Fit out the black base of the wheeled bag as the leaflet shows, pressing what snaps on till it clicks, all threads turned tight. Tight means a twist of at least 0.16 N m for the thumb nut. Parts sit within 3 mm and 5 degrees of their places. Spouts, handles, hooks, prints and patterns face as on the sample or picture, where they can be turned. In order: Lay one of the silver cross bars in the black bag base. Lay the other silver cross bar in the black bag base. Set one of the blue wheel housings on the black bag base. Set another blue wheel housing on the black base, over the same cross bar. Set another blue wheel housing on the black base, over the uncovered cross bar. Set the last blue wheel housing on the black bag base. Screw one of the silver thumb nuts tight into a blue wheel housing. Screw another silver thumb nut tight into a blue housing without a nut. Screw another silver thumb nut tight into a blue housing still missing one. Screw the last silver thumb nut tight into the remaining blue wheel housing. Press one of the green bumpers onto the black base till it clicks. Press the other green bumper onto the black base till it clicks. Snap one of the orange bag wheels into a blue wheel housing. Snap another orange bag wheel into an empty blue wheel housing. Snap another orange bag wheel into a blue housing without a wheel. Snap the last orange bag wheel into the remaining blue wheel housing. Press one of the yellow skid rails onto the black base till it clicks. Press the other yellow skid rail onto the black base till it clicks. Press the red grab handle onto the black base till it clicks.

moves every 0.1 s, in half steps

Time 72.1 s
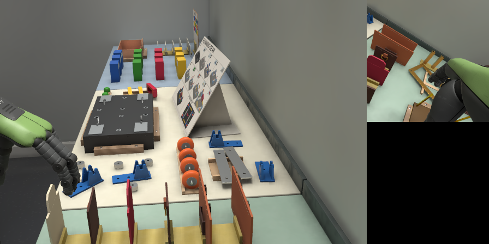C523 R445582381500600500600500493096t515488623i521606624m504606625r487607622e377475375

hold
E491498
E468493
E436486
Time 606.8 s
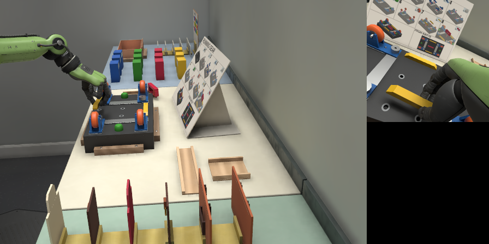C523 R429617562500599515600500499011t515534624i524559625m506560625r490542556e350555507

R490536515500486496500
R498522504
hold
hold
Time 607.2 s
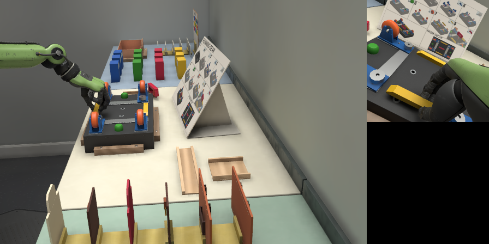C523 R428622564500599515600499506011t515534624i524559625m506560625r490542556e348556510

hold
hold
R500502500
R500504500
R500506500
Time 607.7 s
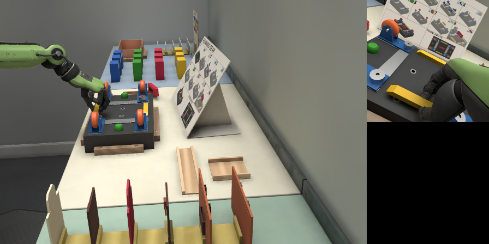C523 R428623564500599516600499505011t515534624i524559625m506560625r490542556e347556510

R498506500
R498508502500500500500
R500510502
R502512500
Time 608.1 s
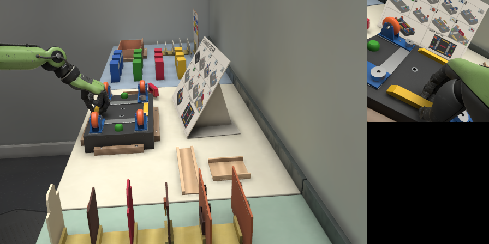C523 R428625564500599516600499506011t515534624i524559625m506560625r490542556e347557511

R500510500
R500506500
hold
hold
hold
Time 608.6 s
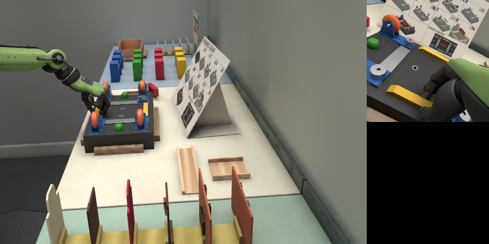C523 R428626564500599516600499506011t515534624i524559625m506560625r490542556e347557512

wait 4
Rt500505499i500497499m500498499
Rt500501500i500499500m500499500
Rt500499500i500502500m500502500
Rt500498500i500503500m500503500
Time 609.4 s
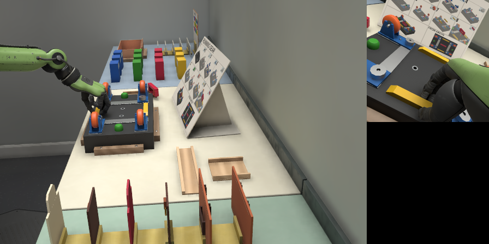C523 R428626564500599516600499506013t515532624i524560626m506561625r490542556e347557512

Rt500498500i500503500m500503500
hold
Ri500502500r500499503
Rt500499500r500499505
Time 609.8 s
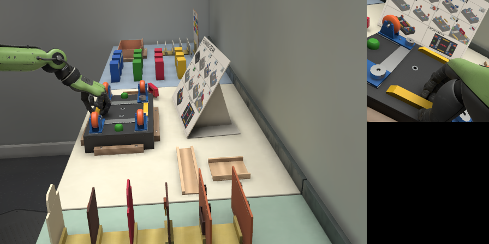C523 R428626564500599516600499506018t515530624i524564625m506564625r490542558e347557512

Rr500499505
Rm500501500r500499505
Rr500499505
hold
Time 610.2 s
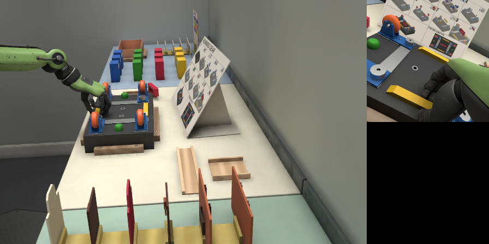C523 R428626564500599516600499506020t515530624i524564625m506565625r490540565e347557512

hold
R500488500
R498476502
R491474507500500500500
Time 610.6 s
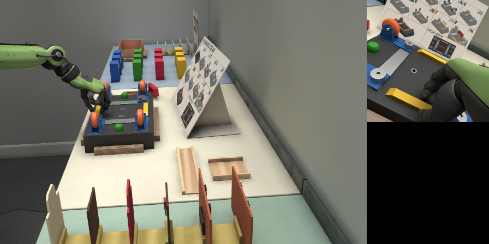C523 R428623565500599516600499506020t515530624i524564625m506565625r490540566e347556511

R482482512502500502500
R478492515
R480500518504500502500
R486502512502500502500
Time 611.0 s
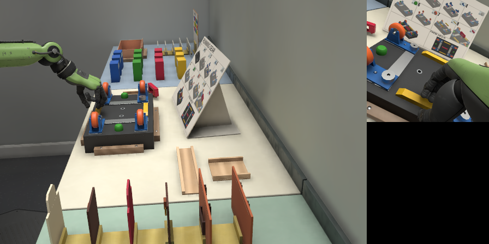C523 R424621568498598518600501506020t515530624i524564625m506565625r490540566e345557511

hold
hold
hold
R500506500
R500512502
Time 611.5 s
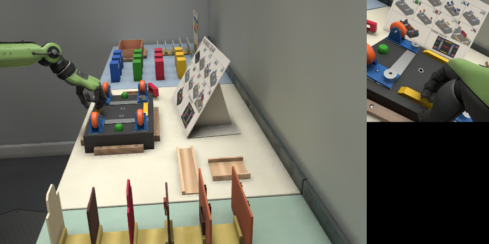C523 R424622568498598517600501506020t515530624i524564625m506565625r490540566e344557512

R498514502500500502500
R498514500
R496520498
R492524497498502504500m500502502
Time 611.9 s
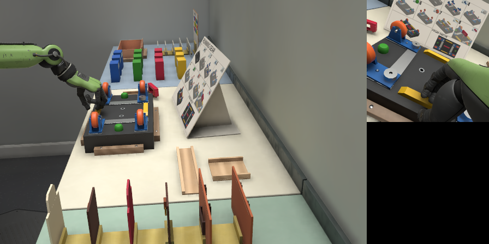C523 R424623568498598518600501506018t515530624i524564625m506562622r490540566e344557513

R489528495497502506500
R487534494497502508500m500504504
R487538494m500505505
R485540494
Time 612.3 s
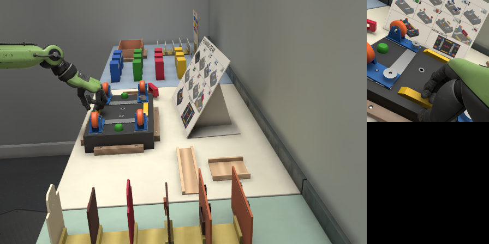C523 R425624568498598518600501506017t515530624i524563625m506561622r490540566e345558514

R483540494i500502501m501507506
Rm501508507
Ri500503501m501509507
R504502500500500500500t500499500i500504501m501510507
Rm501511508
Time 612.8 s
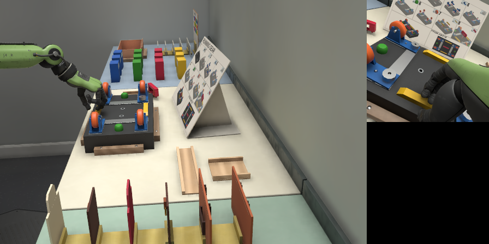C523 R426623568500598517600499506020t515529624i524566626m507563626r490540566e345557513

Ri500501500m500512506
Ri500499500m500511504
hold
R496510501i500499500m501511504
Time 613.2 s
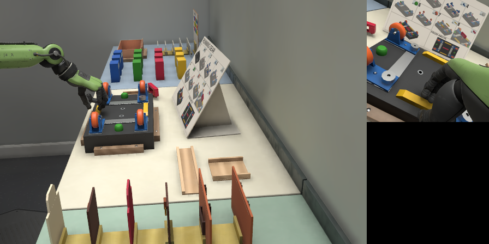C523 R425622568500598518600499506021t515529624i524565626m506564627r490540566e345557513

R496508501m501510503
R496506501
R496506501
R496504501m500510502
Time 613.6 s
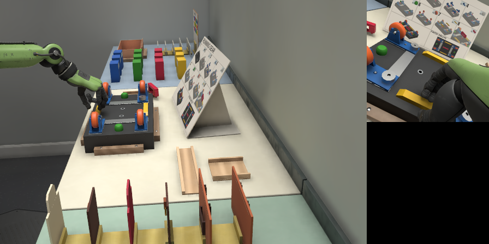C523 R425622568499598518600500506022t515529624i524565626m506566627r490540566e345557513

R496502500m500509502
R498500500t500497500i500502500m500510501
R498486502m500497498
R506472501498502500500t500498500m500493497
